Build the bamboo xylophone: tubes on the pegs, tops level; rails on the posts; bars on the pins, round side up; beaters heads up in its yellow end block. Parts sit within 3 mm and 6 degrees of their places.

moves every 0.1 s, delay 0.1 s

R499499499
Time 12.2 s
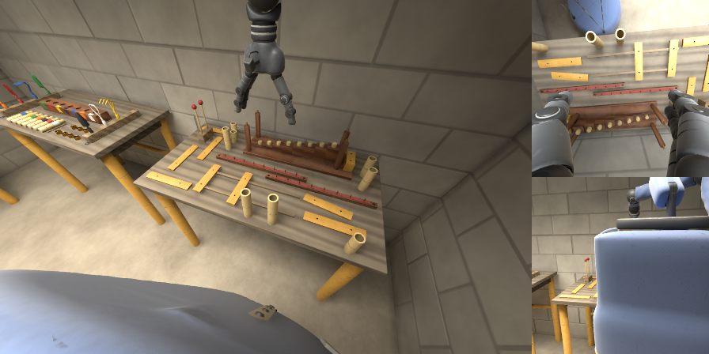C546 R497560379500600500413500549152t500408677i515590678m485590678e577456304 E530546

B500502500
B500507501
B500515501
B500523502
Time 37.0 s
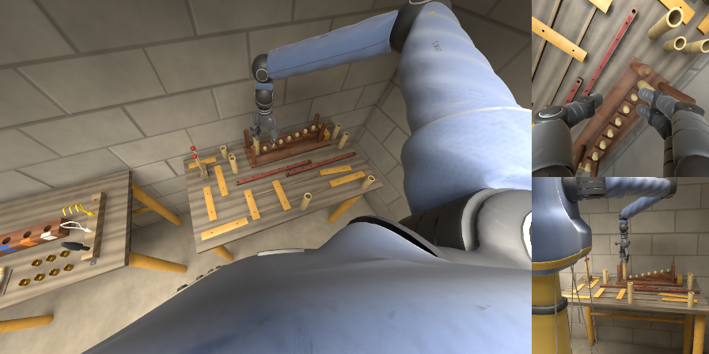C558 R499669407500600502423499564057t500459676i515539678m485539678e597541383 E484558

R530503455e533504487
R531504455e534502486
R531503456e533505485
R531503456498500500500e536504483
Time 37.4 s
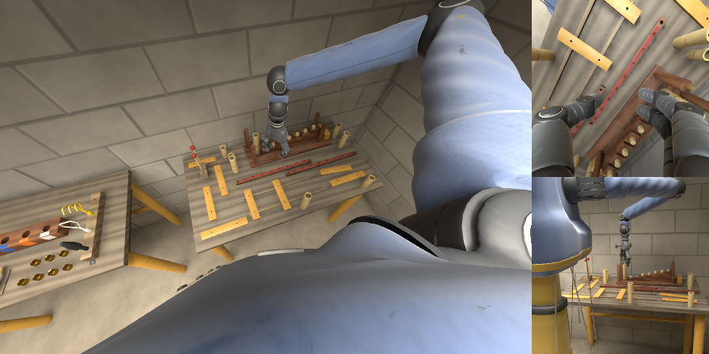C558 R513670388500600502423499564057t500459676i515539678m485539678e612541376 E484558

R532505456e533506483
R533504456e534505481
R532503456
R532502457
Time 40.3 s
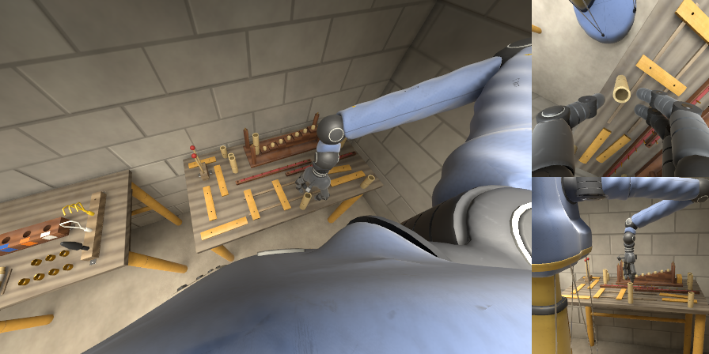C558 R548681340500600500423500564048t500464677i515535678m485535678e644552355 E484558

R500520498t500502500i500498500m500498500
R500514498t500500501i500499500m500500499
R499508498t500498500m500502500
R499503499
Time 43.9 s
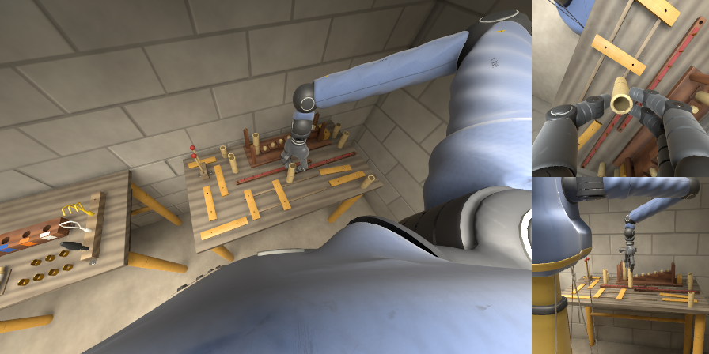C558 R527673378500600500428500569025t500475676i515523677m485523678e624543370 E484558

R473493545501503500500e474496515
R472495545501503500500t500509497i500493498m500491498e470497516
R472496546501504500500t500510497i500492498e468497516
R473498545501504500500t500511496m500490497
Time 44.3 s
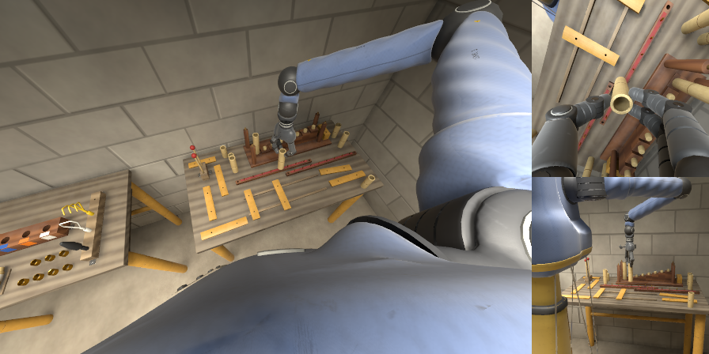C558 R516673398500600500431500573025t500475676i515523677m485523678e611542377 E484558

R472499546502503500500t500512495i500491497m500489496
R473499546502503500500t500513495
R474497545t500513496e467502512
R475497543501502500500i500491497e466499512
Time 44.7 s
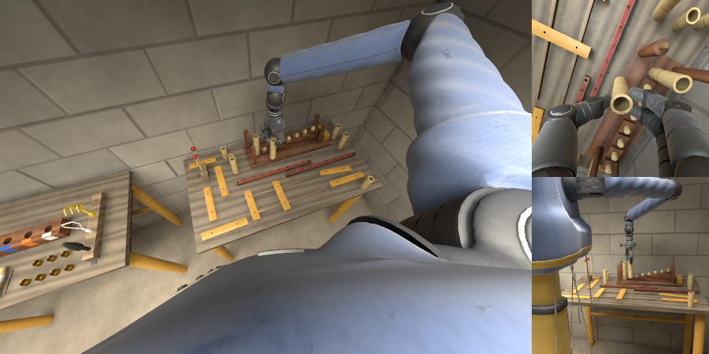C558 R505672418500600500435500576025t500475676i515522677m485523678e597543383 E484558

R478497538e469502510
R481496532e473502508
R487501521e481505506
R491502513e486505504
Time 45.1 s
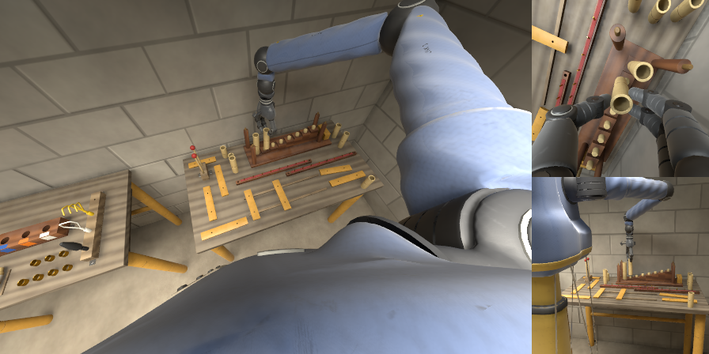C558 R497671432501600500436500576025t500475676i515522677m485523678e585542386 E484558

R496504506
R499505501
R500505498
R499502498
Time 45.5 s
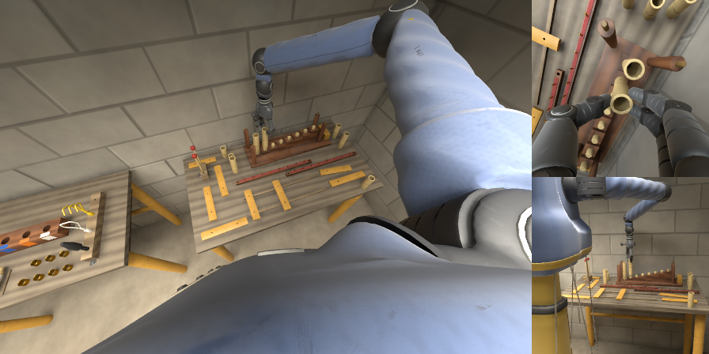C558 R496674434501600501435500576025t500475676i515522677m485523678e583544387 E484558

hold
R499499498
hold
hold
hold
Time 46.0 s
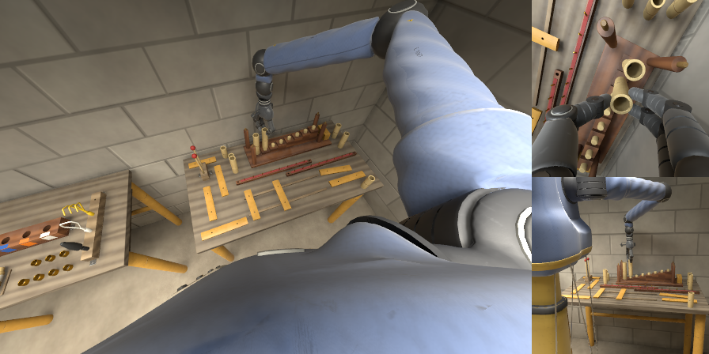C558 R496675434500600501435499576025t500475676i515522677m485523678e583544387 E484558

hold
hold
R500498498
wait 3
R499500499
R499502499
R499504498500500501500
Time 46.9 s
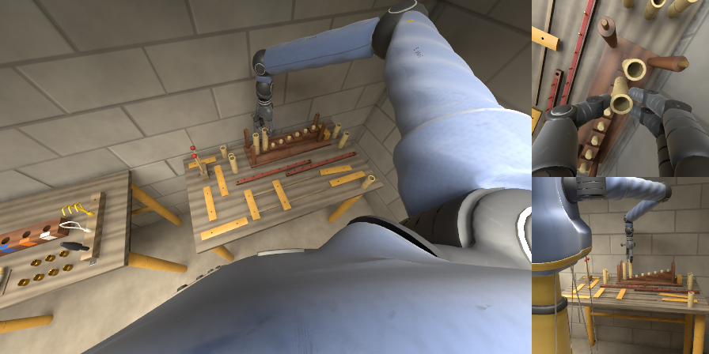C558 R496675434500600501435499576025t500475676i515522677m485523678e583545387 E484558

R500504498
R500506499
R499507499
R499508499
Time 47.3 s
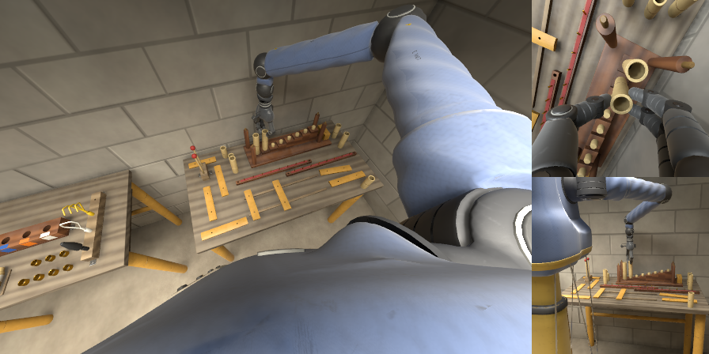C558 R496679434500600501435499576025t500475676i515522677m485523678e583547387 E484558

R499506499
R499503499
hold
hold
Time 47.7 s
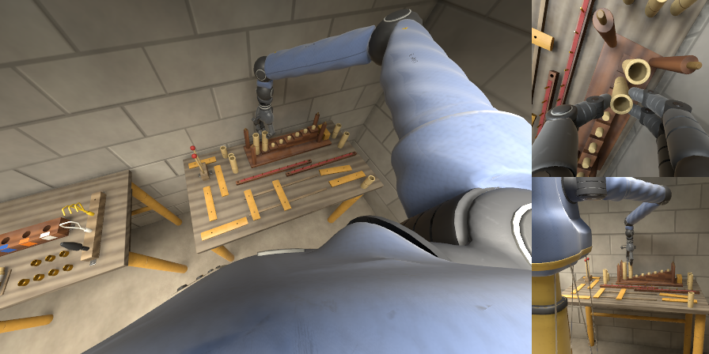C558 R496681434499600501435499576025t500475676i515522677m485523678e583548387 E484558

R500499498t500510497i500493498m500491498
Rt500503499i500498499m500497499
Rt500499500i500501500m500501500
Rt500498500i500502500m500502500
Rt500497500i500503500m500503500
Rt500496500i500504500m500504500
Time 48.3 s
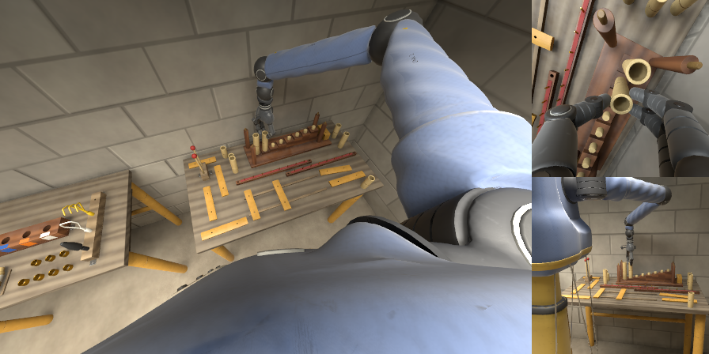C558 R496681434499600501435499576029t500473676i515525678m485525678e583548387 E484558

Rt500492500i500509500m500508500
Rt500494500
hold
hold
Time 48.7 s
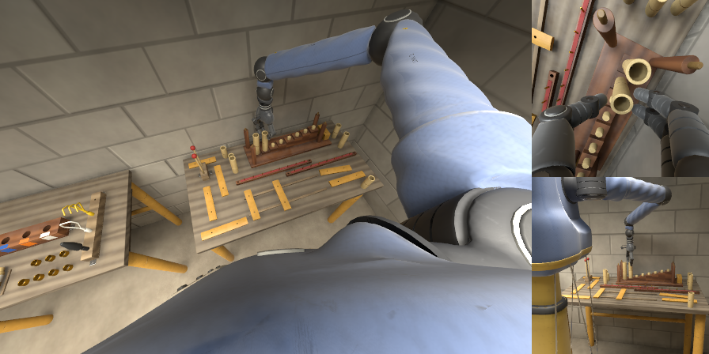C558 R496681434499600501435499576044t500466676i515533678m485533678e583548387 E484558

Rt500499500
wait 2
R499490499t500494500i500506500m500506500
R499482498
R497478497e499487501
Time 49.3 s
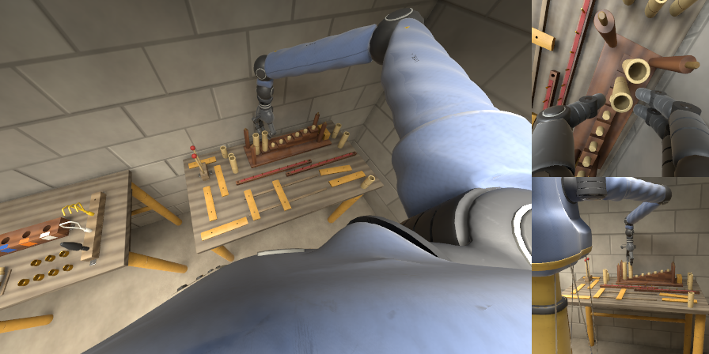C558 R496678434499600501435499576053t500461676i515537678m485537678e584547386 E484558

R493478493500499499500
R480479484500497499500
R468484475499496500500
R458488470499495500500
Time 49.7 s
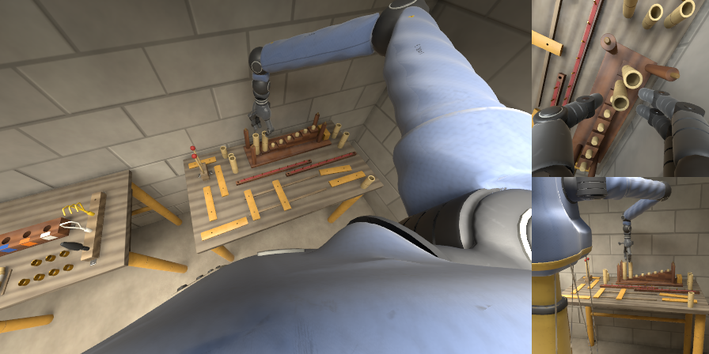C558 R488670428499600501433499574057t500460676i515539678m485539678e580542387 E484558

R456493468500495499500e469498506
R455500465500495500500e467501505
R456505466499495500500
R460511464499494500500
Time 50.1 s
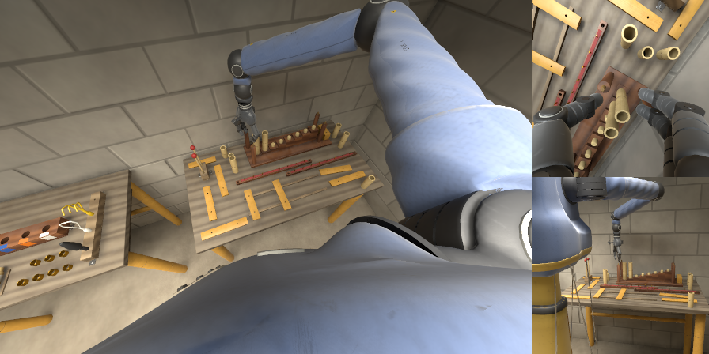C558 R470668415500600500427500569057t500460676i515539678m485539678e567541390 E484558

R463513465500495500500
R468514468500497500500e471514502
R472512472e473509501
R479508479500499500500e481509500
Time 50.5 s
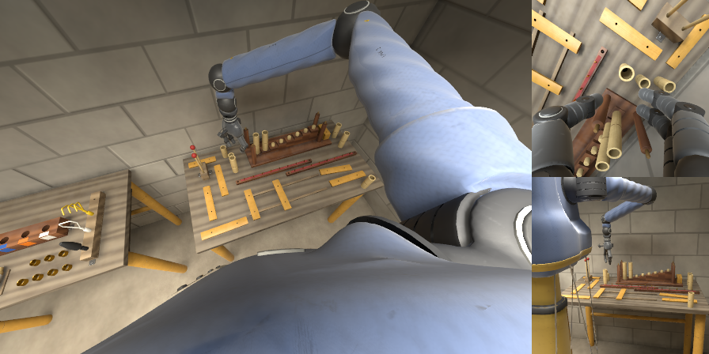C558 R456675402500600500424500565057t500460676i515539678m485539678e554546390 E484558

R486506485e487511500
R493505492e494508500
R497506497e498506499
R499504499e500505500
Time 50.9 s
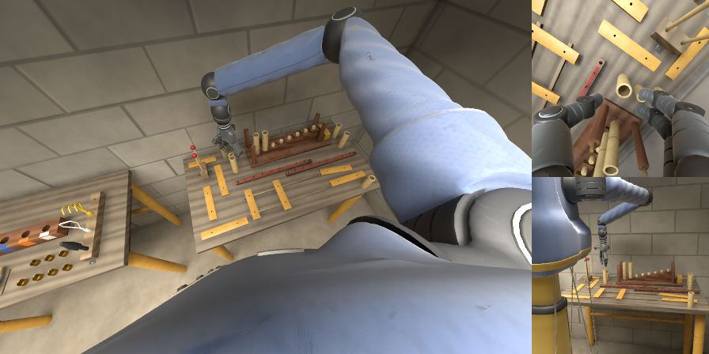C558 R453679398501600500423500564057t500460676i515539678m485539678e551549390 E484558

R499502499e499504500
R500502498e500505500
Re500500500
hold
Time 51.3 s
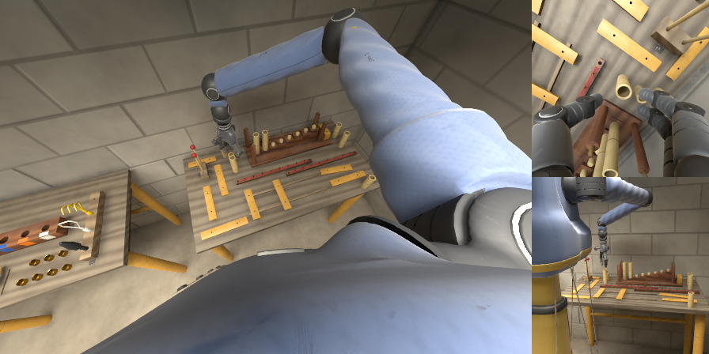C558 R452679398500600500423500564057t500460676i515539678m485539678e551549390 E484558

hold
R498509500t500504500i500496500m500496500
R496520500500500501500m500495500
R496527500t500504500i500496500m500495500
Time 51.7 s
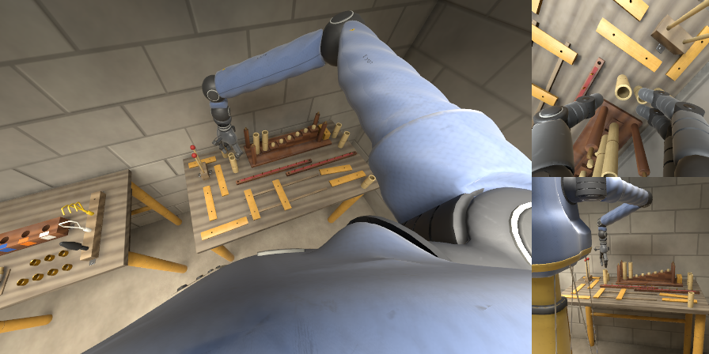C558 R452683398500600500423500564052t500462676i515537678m485537678e550552390 E484558

R498526500t500501500i500499500m500499500e495518498
R500518499t500506499i500496500m500496499e494510499
R500509498t500502500i500499500m500498500e496506500
R499503497t500507499i500495499m500494499e498505500
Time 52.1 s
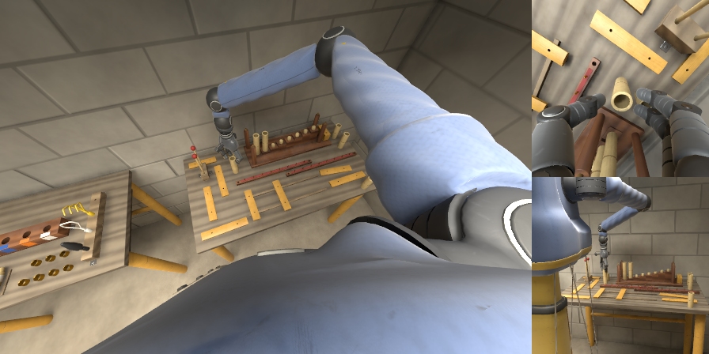C558 R452692398500600500423500564044t500466676i515534678m485533678e548557390 E484558

Rt500499500i500500501m500501500e499502500
hold
Rt500497501i500501501
Rt500503501i500496500m500496501
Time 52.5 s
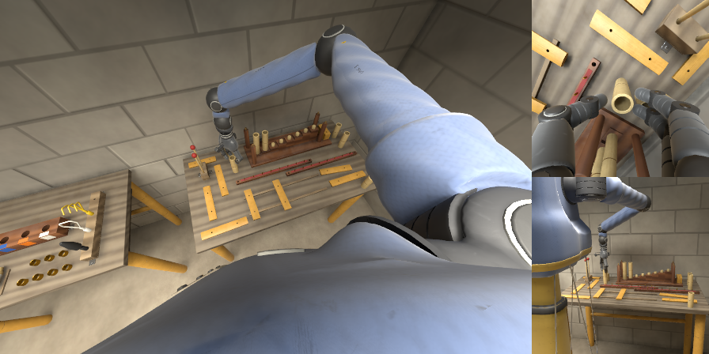C558 R451692398500600500423500564045t500466676i515534678m485533678e548557390 E484558

R500499499i500494500
Rt500505500m500495500
Rt500505500i500494500m500494500
Rt500505500i500494500m500494500
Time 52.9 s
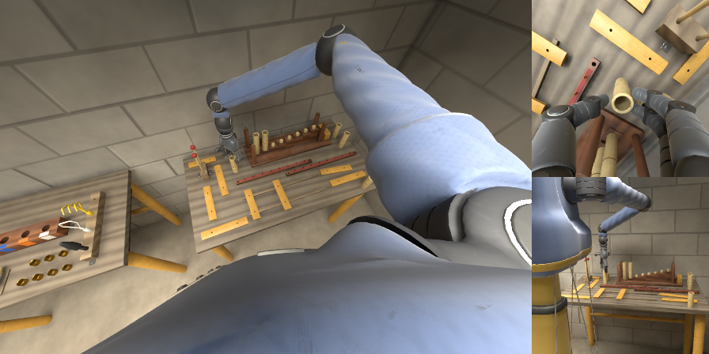C558 R451692398499600500423500564034t500471677i515528678m485528678e548557390 E484558

Rt500505500i500494500
Rt500505500i500494500m500494500
Rt500501500i500499500m500498500
Rt500506498i500495498m500495498
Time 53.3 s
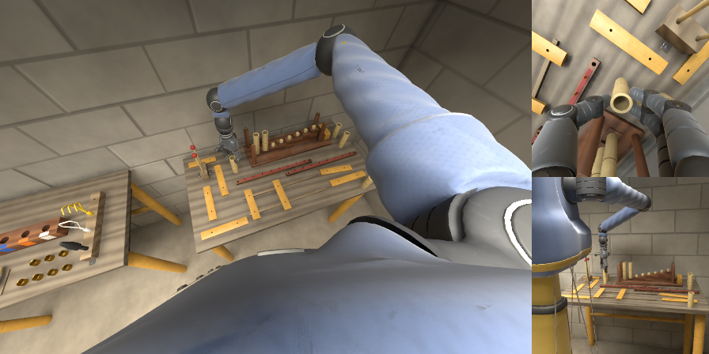C558 R451692398499600500423499564027t500474677i515524679m485524679e548557390 E484558

Rt500511496i500491497m500491497
Rt500515494i500488496m500488496
Ri500489496m500489496
Rt500515495i500488496m500488496
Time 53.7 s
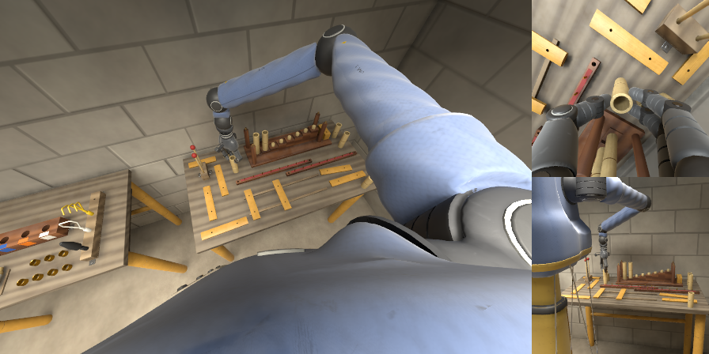C558 R451692398499600500423500564024t500476676i515523678m485523678e548557390 E484558

hold
hold
R499491499
R500482499
R504476500
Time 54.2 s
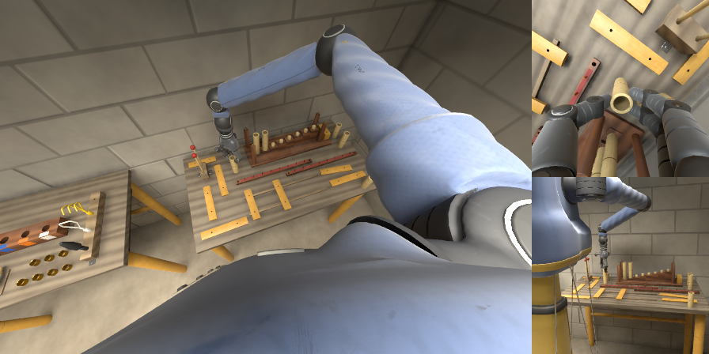C558 R451690398499600500423499564024t500476676i515523678m485523678e549555390 E484558

R510474500
R521474498
R533476494
R542478490500501499500e540485498
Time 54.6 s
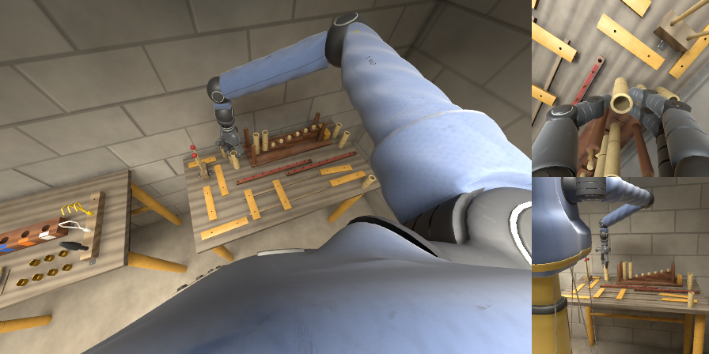C558 R459680398499600500423499564024t500476676i515523678m485523678e560549390 E484558

R545479489500503500500
R546482493499505500500
R546487499499506499500e544492493
R543488511499507499500e540491492
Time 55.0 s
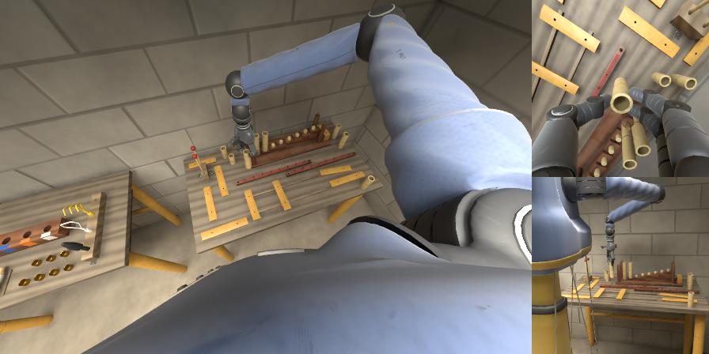C558 R478673395499600500427499568024t500476676i515523678m485523678e579545388 E484558

R541490521500508500500e538493491
R539492530500509500500
R536493536500509499500
R534497539499509499500
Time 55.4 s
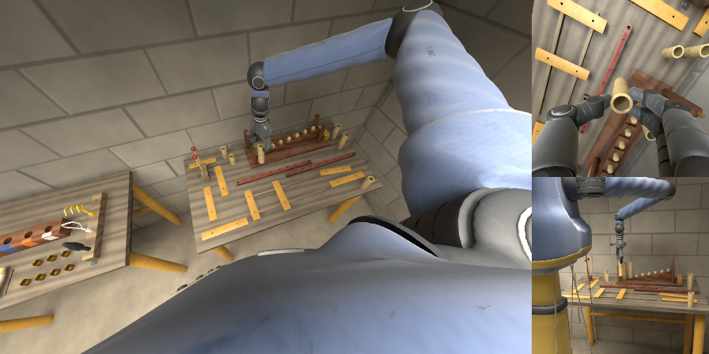C558 R495671406499600500436499577024t500476676i515523678m485523678e594544384 E484558

R530495543500509500500e516498494
R525497544501508500500e507498497
R520498545501507499500e501503500
R510499541501506500500e492502503
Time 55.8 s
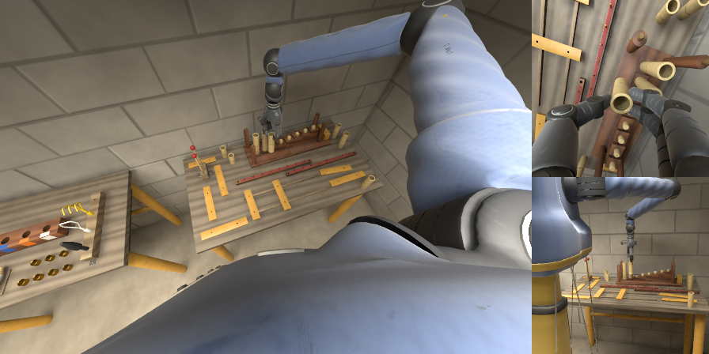C558 R508668425499600500446500584024t500476676i515523678m485523678e598540382 E484558

R503504535501504500500
R498506524
R497510513
R497508505
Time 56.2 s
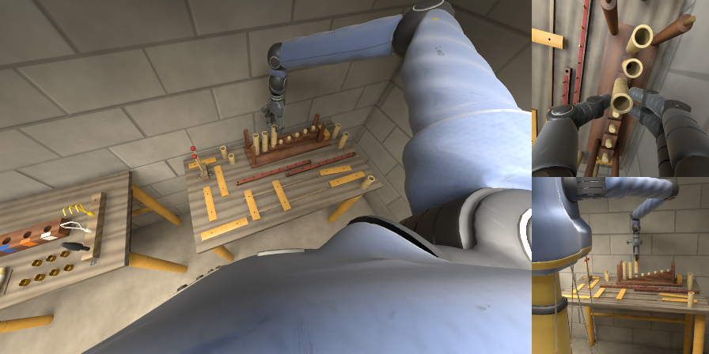C558 R509672438499600500450500587024t500476676i515523678m485523678e594544384 E484558

R499506500
R499504498
hold
hold
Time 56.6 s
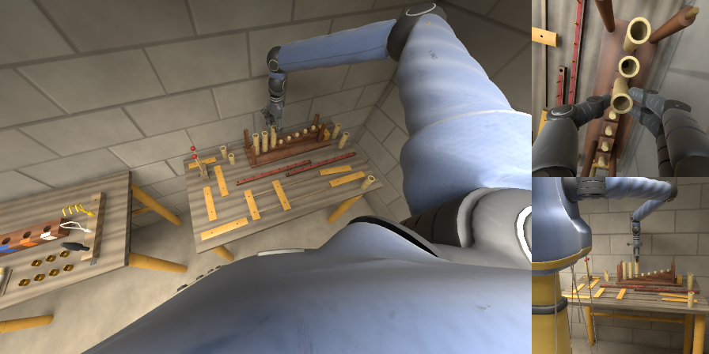C558 R509675439499600500450499587024t500476676i515523678m485523678e593545384 E484558

hold
hold
R499501498
R499503498
R499505499
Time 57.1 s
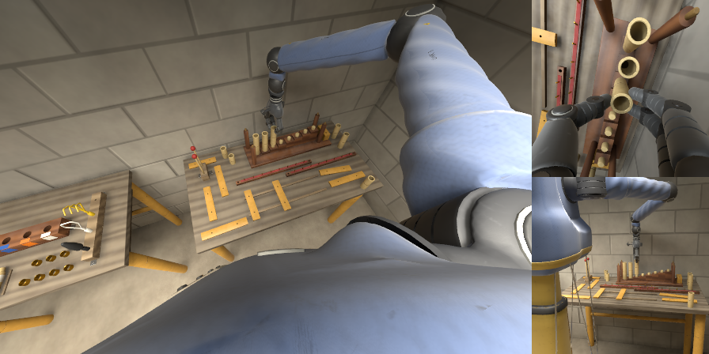C558 R509676439499600500450499587024t500476676i515523678m485523678e593546384 E484558

R499505499
R499507498
R500508498
R500508498
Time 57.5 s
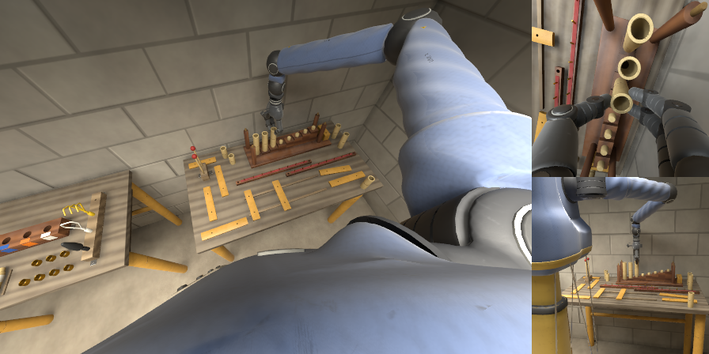C558 R509679439499600500450499587024t500476676i515523678m485523678e592548384 E484558

R499506499
R499503499
hold
hold
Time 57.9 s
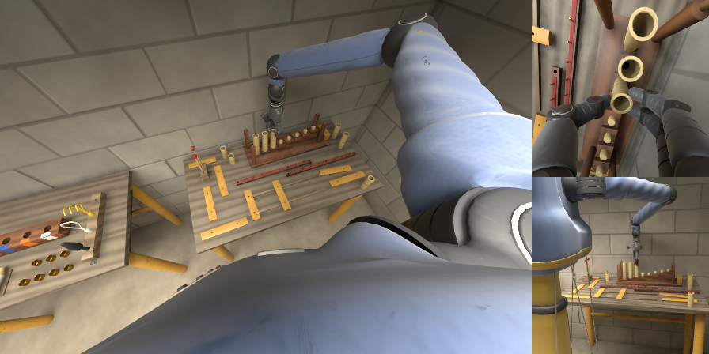C558 R509682439499600500450499587024t500476676i515523678m485523678e592549384 E484558

hold
Rt500507498i500494498m500494498
Rt500499500i500499500m500499500
Rt500498500i500501500m500501500
Rt500497500i500503500m500503500
Rt500497500i500504500m500504500
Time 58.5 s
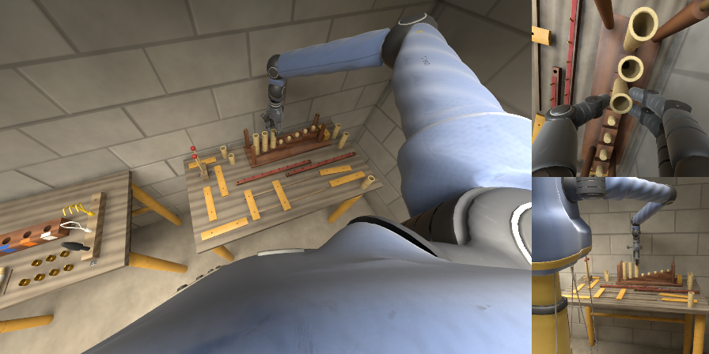C558 R509682439499600500450499587029t500473676i515524678m485524678e592550384 E484558

Rt500493500i500509500m500509500
Rt500493500i500509500m500508500
Ri500506500
hold
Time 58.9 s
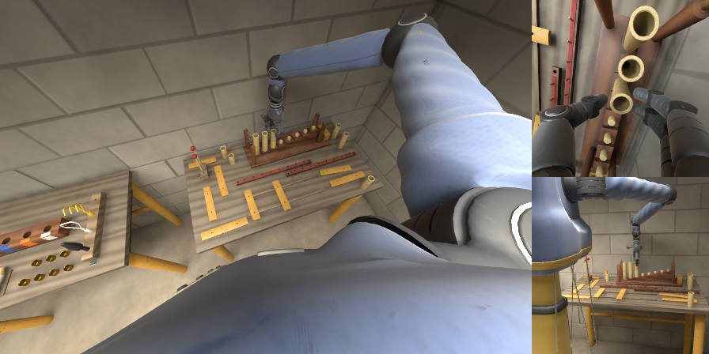C558 R509682439499600500450499587044t500466676i515533678m485532678e592550384 E484558

hold
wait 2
R499490499t500494500i500506500m500506500
R499482498
R502479499
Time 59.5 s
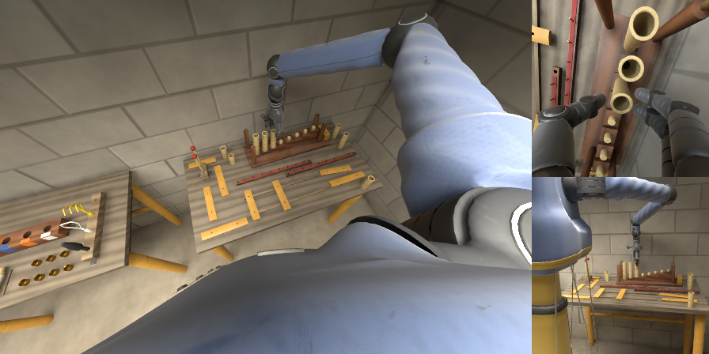C558 R509680439499600501450499587050t500463676i515536678m485536678e593548384 E484558

R508481498e506490499
R523483500500501500500e517488495
R538485502500502500500
R550487502500502500500
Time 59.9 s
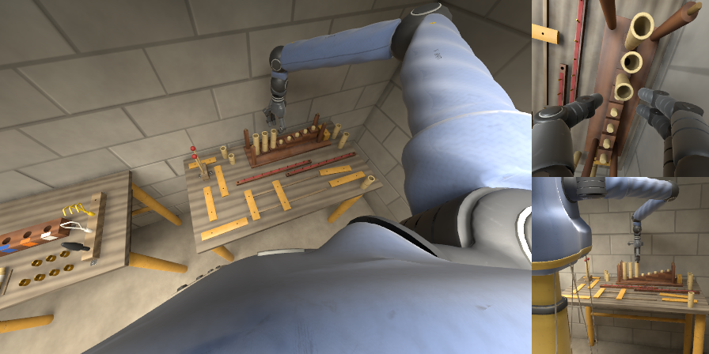C558 R516673440499600501451499587057t500459676i515539678m485539678e601543381 E484558

R554489502500502500500
R554491503500502500500
R553492503500502499500
R554493503499503499500
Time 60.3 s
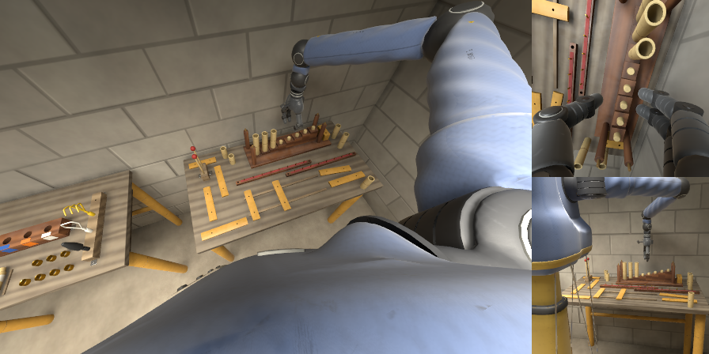C558 R539669441499600501453498588057t500459676i515539678m485539678e618542373 E484558

R554494503499503499500e528494484
R555495503500503499500e526492484
R555495503500503499500
R556497504500503500500
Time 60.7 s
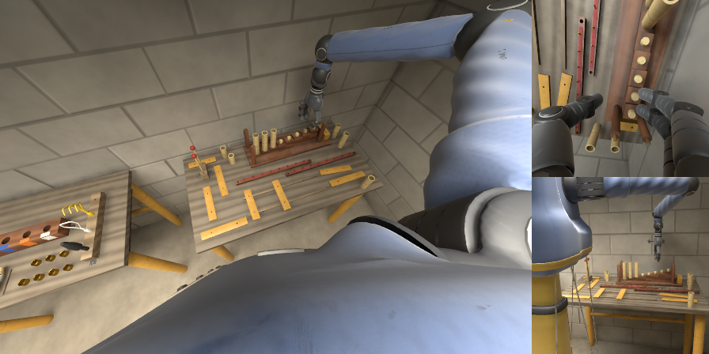C558 R562667443499600501457499590057t500459676i515539678m485539678e630539365 E484558

R555501503500502500500
R554502503500502499500e519502486
R553505503500503499500e515502488
R552508503500503499500e515505489
